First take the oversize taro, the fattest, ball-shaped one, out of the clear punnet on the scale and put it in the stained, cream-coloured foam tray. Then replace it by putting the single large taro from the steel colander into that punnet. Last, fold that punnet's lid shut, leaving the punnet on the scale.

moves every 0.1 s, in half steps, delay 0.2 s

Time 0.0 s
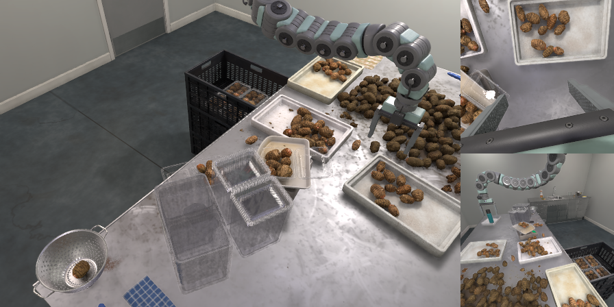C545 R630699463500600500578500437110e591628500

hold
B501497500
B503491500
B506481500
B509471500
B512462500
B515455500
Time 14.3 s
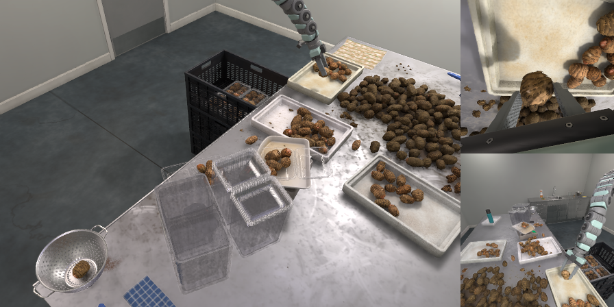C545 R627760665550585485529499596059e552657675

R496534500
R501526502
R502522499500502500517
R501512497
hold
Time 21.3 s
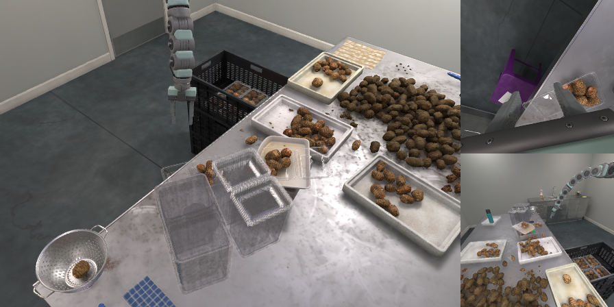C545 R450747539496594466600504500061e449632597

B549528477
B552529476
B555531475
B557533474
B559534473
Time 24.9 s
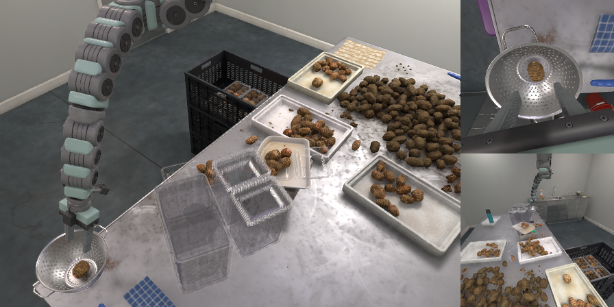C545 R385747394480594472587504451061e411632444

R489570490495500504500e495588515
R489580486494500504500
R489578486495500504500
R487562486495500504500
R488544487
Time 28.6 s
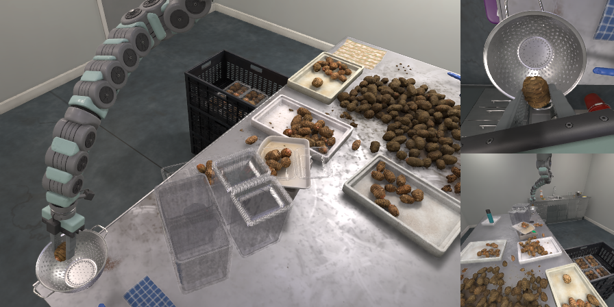C545 R377741385480594474590507457042e409643449

R493390487509492496500e494452490
R493392487509492496500e494456486
R493398487507494495500
R495410488506494496500
R496432491505496498500
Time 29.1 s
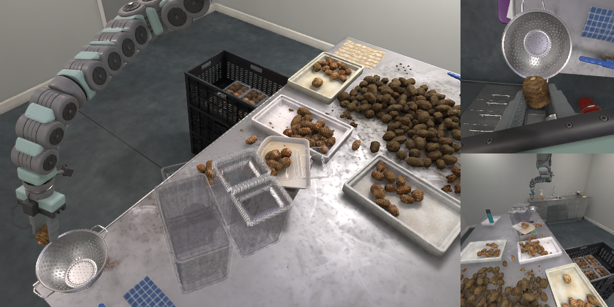C545 R375715382484596479593508463042e408628447

R499458493505496498500
R500480496
hold
hold
hold
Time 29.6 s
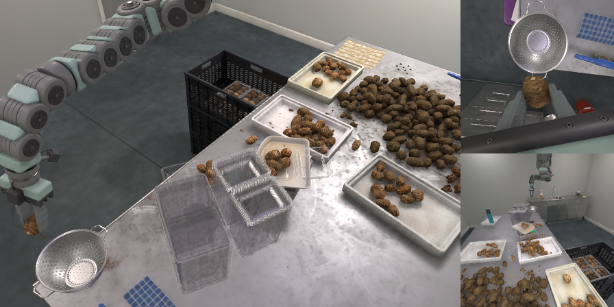C545 R374699381486597482594507467042e406620444

hold
B498500502
B493498507
B485497515
B477495523
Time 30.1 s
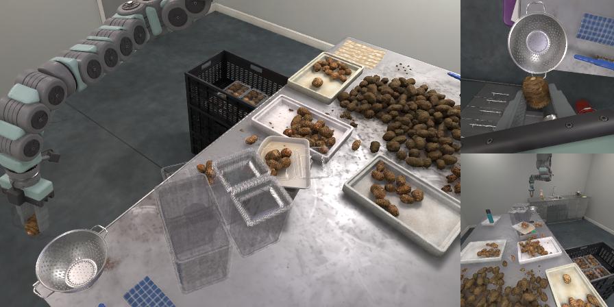C545 R375700381487597482594507467042e407620444

B469493531
B462491539
B456489546
B450488551
B445486556
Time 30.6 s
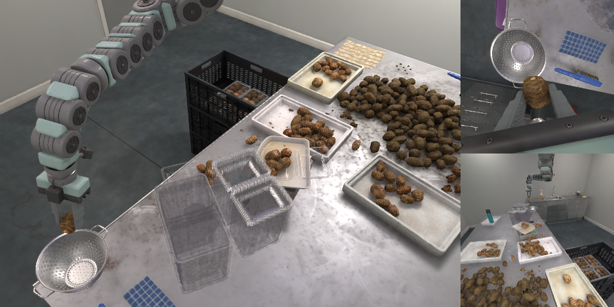C545 R401700383489598481597507478042e422620448

B441485561
B437483565
B435482568
B433482570
B432482570
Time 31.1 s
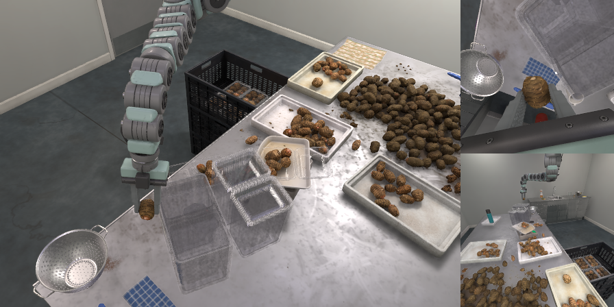C545 R451700396493598479600507501042e456620463

R500500500 B431482570
B432482570
B434482568
B437483565
B441484562
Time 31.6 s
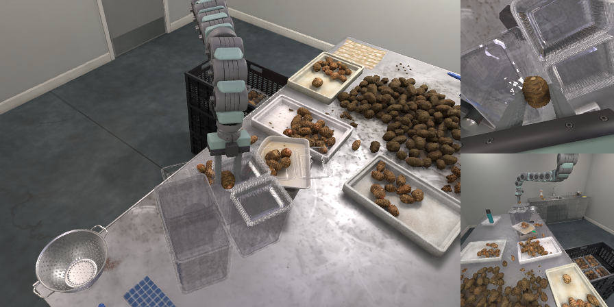C545 R504700425499598478596507527042e491620491

B445486558
B450488552
B455489546
B461491540
B468493532
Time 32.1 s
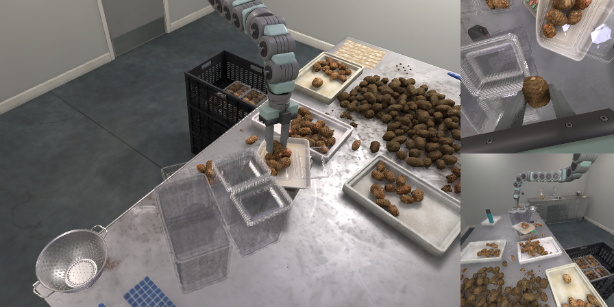C545 R541700458504597478588507547042e515620522

B476495525
B484496517
B492498509
hold
hold
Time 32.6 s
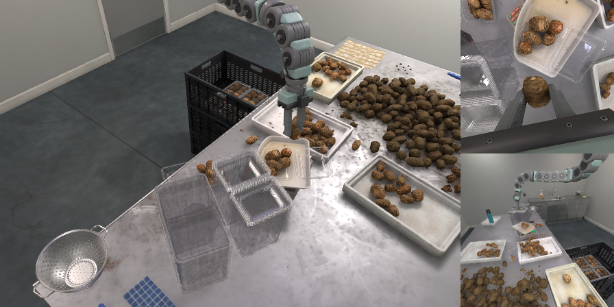C545 R555700476506597478583507556042e523620539

hold
hold
hold
Re507520505
R502498498e516536511
Re525546514
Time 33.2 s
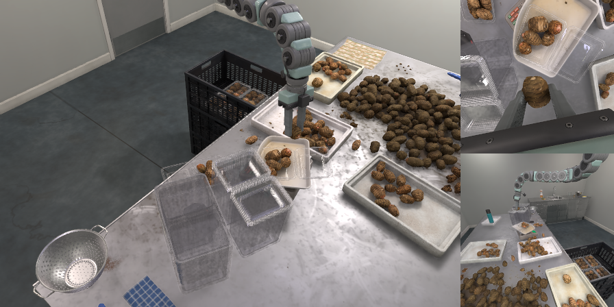C545 R555700476506597479583507556042e524620540

Re526540512
R496500501e528538509
Re530536509
Re528532507
Re525526504
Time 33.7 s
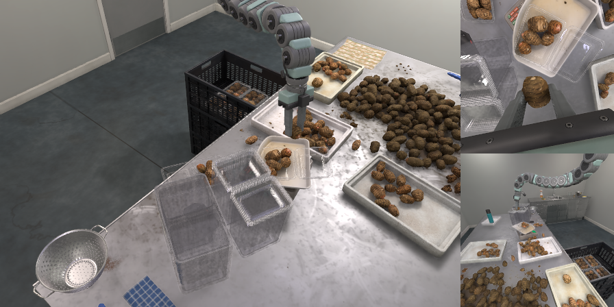C545 R555699476507597479583507556042e529630542

Re521522505
Re518520501
R500500498
Re510514498
hold
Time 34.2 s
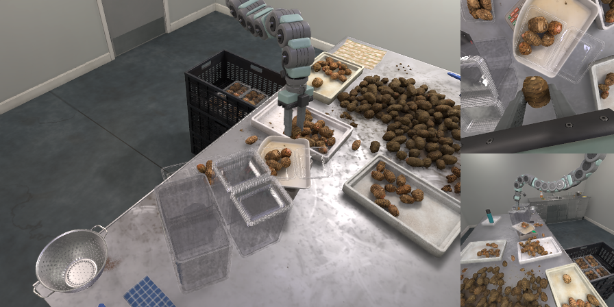C545 R555700476506597479583507556042e535637544

Re508514499
hold
hold
Re498508498
Re497510496
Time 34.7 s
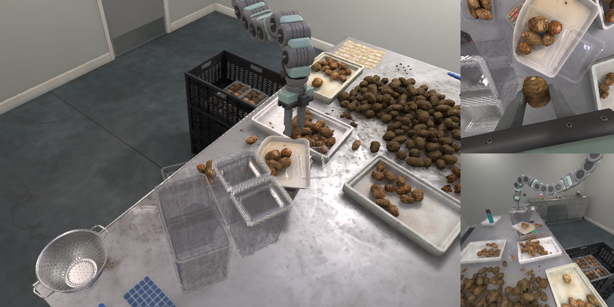C545 R555700476506597478583507556042e536640543

R500500500e495510497
Re495510497
Re495510497
Re495510497
Re495510497
Re495510497
Re495510497
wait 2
R500510502
R500526502500498498500
R499552504497496496500
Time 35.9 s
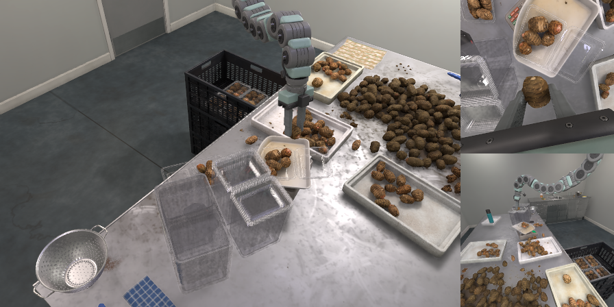C545 R555700476506597478583507556042e536640543

R497574505497494494500
R497594509497494492500
R499602506494494491500
R500608510494492491500
R500608510493492493500
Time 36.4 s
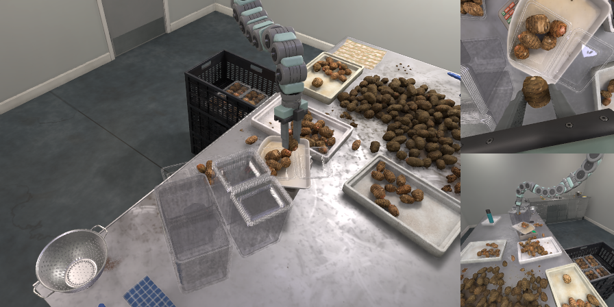C545 R555715477510597478581505559042e533650546

R499602506493492493500
R501594506495494493500
R499574504497496494500
R501554504497498496500
R500538502497498496500
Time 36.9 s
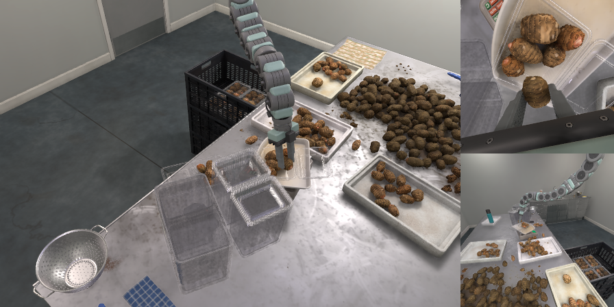C545 R555744479518595475577502564042e528664550

R500532502
R500524498
R500522500500500500510
R498514500500500500506
hold
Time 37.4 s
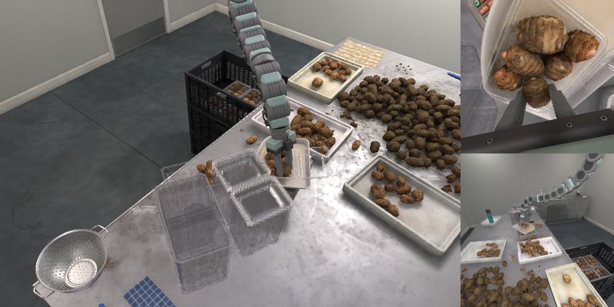C545 R555753480520595474576501565042e526667550

hold
hold
hold
hold
R498506502
